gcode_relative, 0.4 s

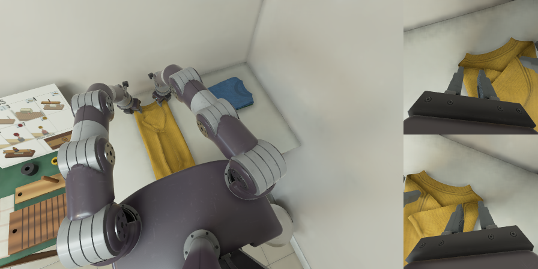R 635 -44 34, 22 13 -97, 51 -86 0, 34. L 630 101 36, 24 -11 -96, -44 -90 0, 33. Base. Camera 2 -22 872, 40 -16 -90, -37 -93 0

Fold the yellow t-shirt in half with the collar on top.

T1 G91 G1 X-0.6 Y0.0 Z-3.1 A0.0 B0.1 C-0.5 S34.3
T2 G91 G1 X1.4 Y-0.4 Z-2.5
